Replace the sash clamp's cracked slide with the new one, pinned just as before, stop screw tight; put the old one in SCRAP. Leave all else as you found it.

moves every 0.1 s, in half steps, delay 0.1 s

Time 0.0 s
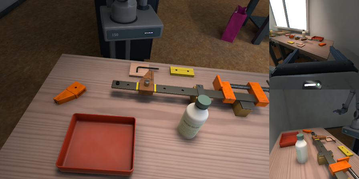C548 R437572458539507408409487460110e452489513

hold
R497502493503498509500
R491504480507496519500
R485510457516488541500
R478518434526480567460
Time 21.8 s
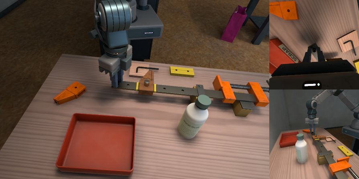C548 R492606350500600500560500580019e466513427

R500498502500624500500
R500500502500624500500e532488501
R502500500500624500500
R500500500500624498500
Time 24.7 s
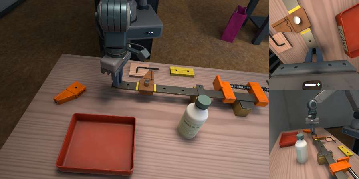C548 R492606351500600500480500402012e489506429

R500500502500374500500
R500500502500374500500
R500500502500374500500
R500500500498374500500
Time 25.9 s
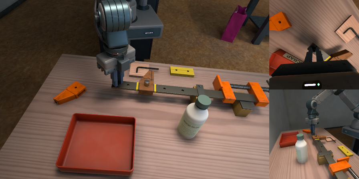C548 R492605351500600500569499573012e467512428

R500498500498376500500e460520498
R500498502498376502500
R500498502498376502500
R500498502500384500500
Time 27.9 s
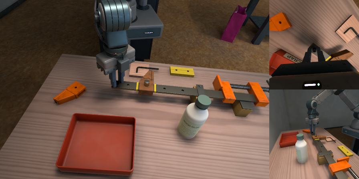C548 R492605351500600500584500555020e469510428

R500500500502624498500e530490503
R498500502500624500500
R500500500500624500500
R502498500500624500500
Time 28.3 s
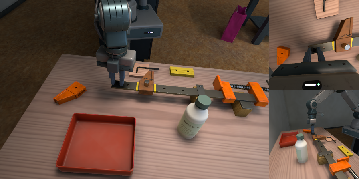C548 R492605351500600500595500469020e477508428

R500500500502624498500
R500500502500624500500e530496501
R500500500500624500500
R502500500500624500500
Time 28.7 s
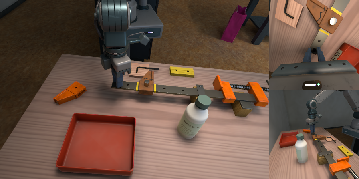C548 R492605351500600500525500403020e486506429

R502500500500624498500
R502500500500624500500
R500500500502624500500
R500500500502616500500
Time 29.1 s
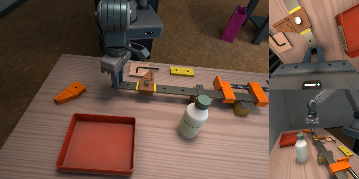C548 R492605351501600500449500414020e492506429

R500500500500574500500
R500500500500528500500
R500500500500504500500
R500500500
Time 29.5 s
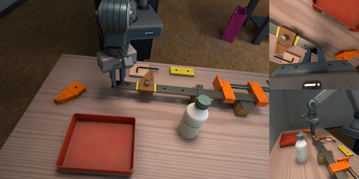C548 R493605351500600501411501454020e497506428

R500498502500500500489
hold
hold
R502500500
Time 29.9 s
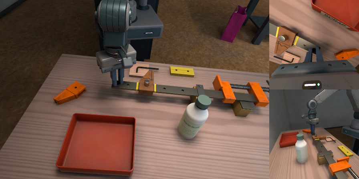C548 R492605351500600500411501454012e497506429

R502500500500490500496
R502500500500450500500e478498500
R502500502500406500500
R502500502500380500500
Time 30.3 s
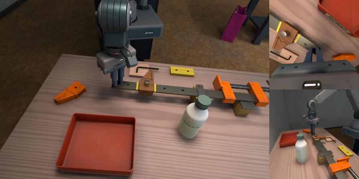C548 R492605351500600500431500427012e493506429

R500500502500374500500
R500500502500374500500
R500500502500374500500
R502500502500374500500
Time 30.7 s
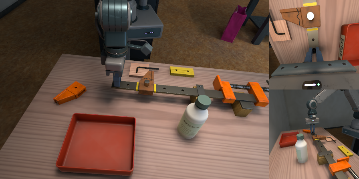C548 R492605351500600500514500401012e487506429

R502500502500374500500e458506499
R502500502500374500500
R500500502500374498500
R500500502500374500500
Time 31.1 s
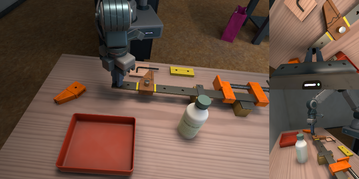C548 R492605350500600500580500440012e481507429

R500500502500374500500
R500500502500376500500e458512497
R500500502500376500500
R500500502500376500500
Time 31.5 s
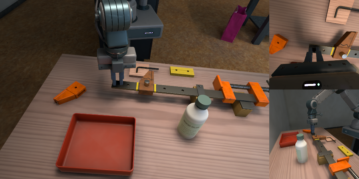C548 R492605350500600500597500525012e473509428

R500500502500376502500
R500500502500376502500
R500500502500374500500e460522498
R500500502500374500500
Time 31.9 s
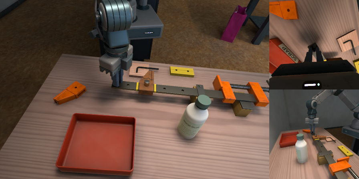C548 R493605350500600500530500595012e464513427

R500500502500376500500
R498500502500376500500
R498498502498384500500e464526496
R498498502498426500500
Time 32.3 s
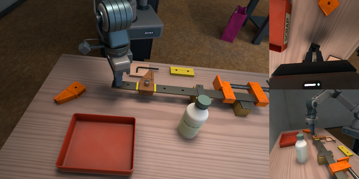C548 R493605351500600500446500584012e457518427

R498498500500472500510
R498498500500496500508
hold
R500500500
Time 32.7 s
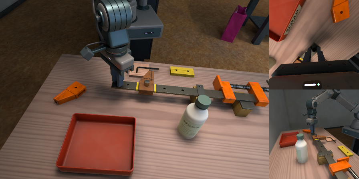C548 R492605351501600500436500577020e456519426

R502500500500508500500
R502500500500550500500
R500500500500596500500
R500500500500620500500
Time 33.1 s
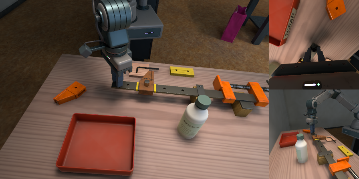C548 R492605351501600500466500594020e459517427

R500500500500624500500e532478503
R500500500502624500500
R500500500502624498500
R502500500500624498500
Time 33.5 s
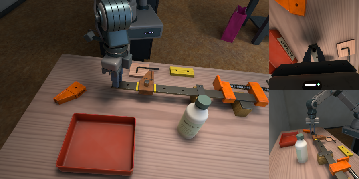C548 R492605351500600500551500586020e466512427

R500500500500624500500
R500500500502624500500e532486503
R500500500500624500500
R500500500500624500500
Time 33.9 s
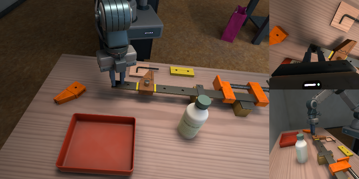C548 R493605351500600500597499525020e471510428

R502498502500624498500
R502500500500624498500
R500500502502624500500
R500500500502624500500e531496499
